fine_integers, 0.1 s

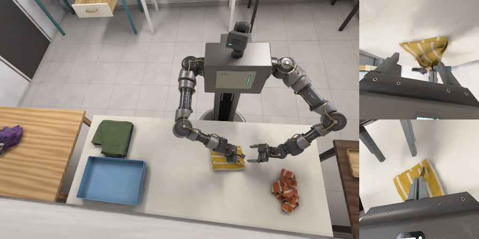R 501 57 906, 1 44 -90, 100 -9 -3, 2. L 456 151 884, -5 -74 -67, 96 -23 17, 99. Base. Camera 859 -123 2270, -41 -16 -90, -11 99 -12
50112,5748,90638,-20546,-18724,-4435,239,45643,15106,88431,19487,14216,-6955,9904,0,0,0

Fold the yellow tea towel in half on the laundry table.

50197,5669,90592,-20545,-18706,-4430,314,47793,12996,88419,20278,13948,-8008,9384,22,0,3
